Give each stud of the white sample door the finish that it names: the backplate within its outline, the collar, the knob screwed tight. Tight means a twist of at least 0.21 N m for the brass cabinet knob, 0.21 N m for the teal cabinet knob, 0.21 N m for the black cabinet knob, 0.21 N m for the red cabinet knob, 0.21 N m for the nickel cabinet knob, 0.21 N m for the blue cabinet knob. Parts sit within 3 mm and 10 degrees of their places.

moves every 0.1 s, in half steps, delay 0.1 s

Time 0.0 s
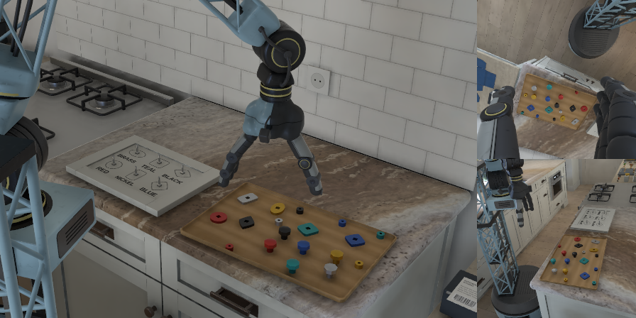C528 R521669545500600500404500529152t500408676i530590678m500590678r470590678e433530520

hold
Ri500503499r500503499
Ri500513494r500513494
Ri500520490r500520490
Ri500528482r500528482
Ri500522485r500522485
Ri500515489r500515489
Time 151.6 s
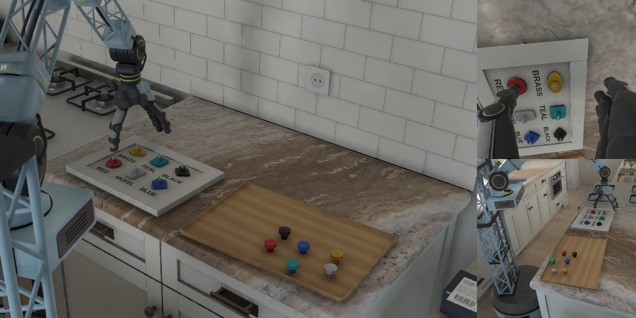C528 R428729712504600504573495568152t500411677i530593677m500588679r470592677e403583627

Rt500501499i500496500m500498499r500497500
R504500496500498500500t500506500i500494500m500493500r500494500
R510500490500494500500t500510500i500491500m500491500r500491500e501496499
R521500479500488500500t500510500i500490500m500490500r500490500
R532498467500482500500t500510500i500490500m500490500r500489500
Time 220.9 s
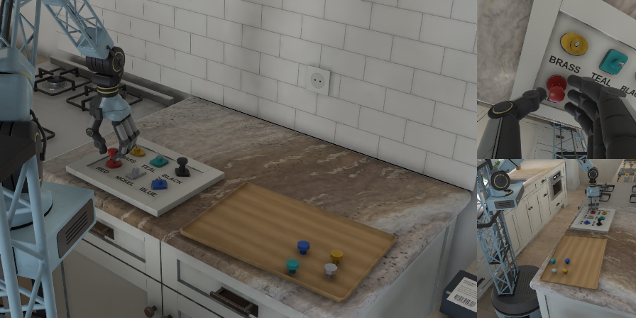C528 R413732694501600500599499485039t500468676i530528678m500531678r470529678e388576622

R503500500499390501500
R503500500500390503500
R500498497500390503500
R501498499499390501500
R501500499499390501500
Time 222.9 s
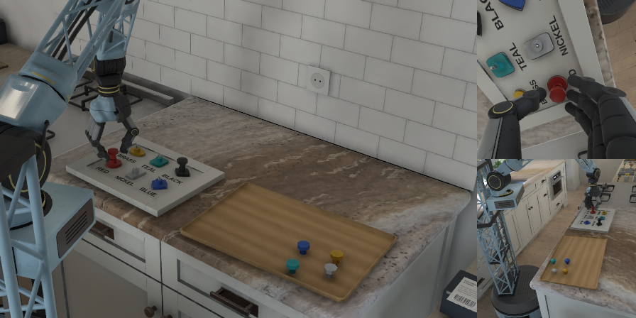C528 R413732694500600500418500443037t500469676i530528678m500529678r470529678e445584616

R497500500501400501500
R499500499500400500500
R499500499500402500500e552538492
R497502500499406501500e569554489
R500500500499408501500
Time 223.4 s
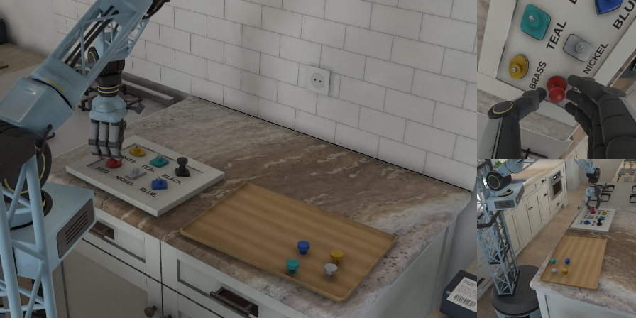C528 R413732694500600500492500400037t500469676i530528678m500529678r470529678e459593614

R501500501501420501500
R497500500501442501500e523520494
R497500497500466500500
R500500500500486500500
hold
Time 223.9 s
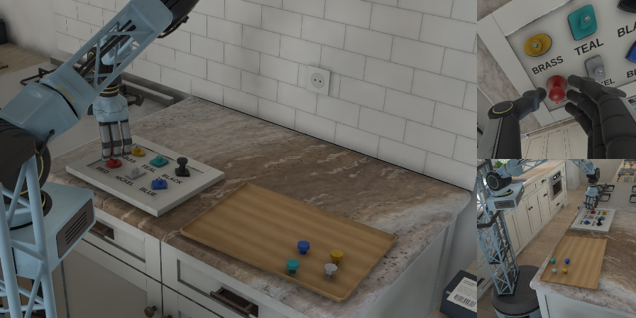C528 R413732694500600500544500410037t500469676i530528678m500529678r470529678e465598613

R500500500500500500500
hold
hold
Rt500503500i500498500m500497500r500497500
R497500500500502500500t500506500i500495500m500494500r500494500
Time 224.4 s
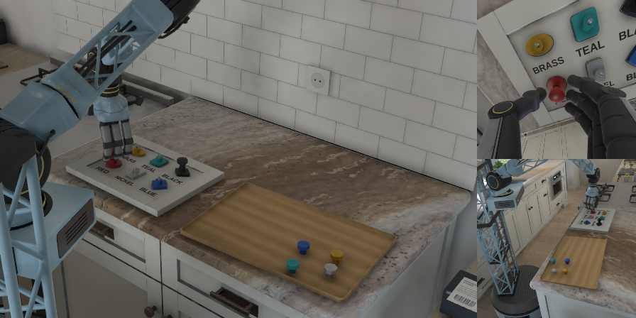C528 R413732694500600500545500410036t500469676i530528678m500529678r470529678e465598613

Rt500509500i500491500m500491500r500491500
Rt500501500i500501500m500499500r500499500
R500500500500502500500t500501499i500501500m500499499r500501500
R500500500500504500500t500504498i500501499m500497498r500501499
R500500500500512500500t500508497i500497499m500495498r500497499
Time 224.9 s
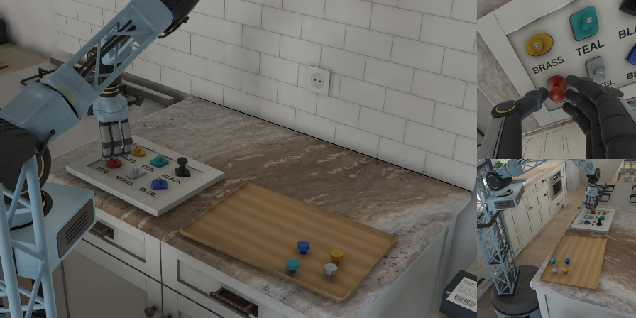C528 R413732694500600500543500410029t500474675i530525678m500526678r470524678e464598613

R500500500500522500500
R501500501500542500500t500508497i500496499m500493498r500496499
R501498501500562500500t500508498e483482503
R501498499500580500500
R501498499500590500500m500492498
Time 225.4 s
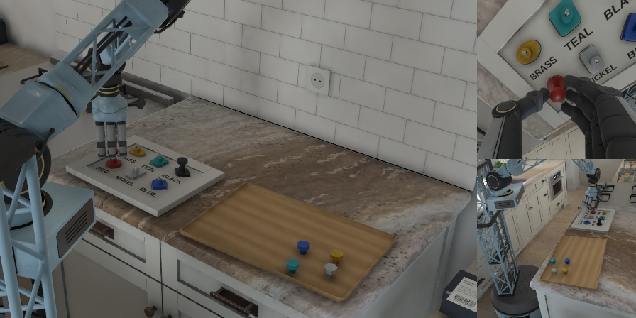C528 R413732694500600500501500400027t500476675i530521676m500526678r470520677e460595614

R501500499501594499500i500499500r500499500e444456509
R501500499501598499500m500491498e435452509
R501498499499600499500r500499500
R501498499500600500500t500508498i500499500r500499500
R503498497500598500500
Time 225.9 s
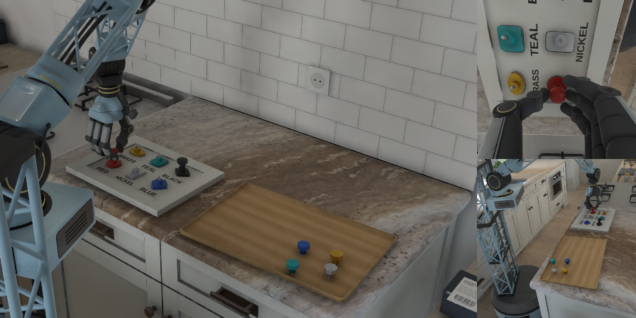C528 R413732694500600500424500435027t500476675i530520676m500526678r470519676e447585616

R500498497500600500500r500499500
R501500499499602499500
R500500497499604499500
R500500497499604499500i500499500m500489497r500499500
R500500497501604499500
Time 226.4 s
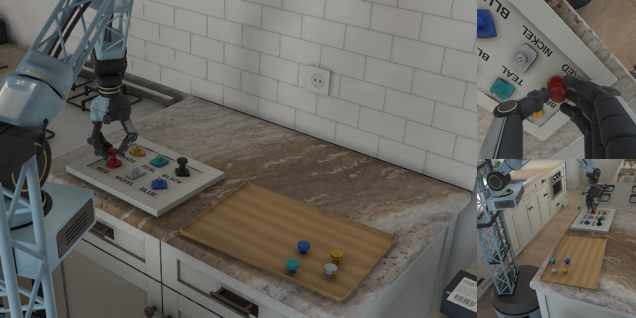C528 R414732694500600500402500520027t500477675i530519676m500527678r470518676e434579617

R500500497501606499500
R500500497501608499500
R499500499499610499500
R499500499499610499500
R499500499500612500500
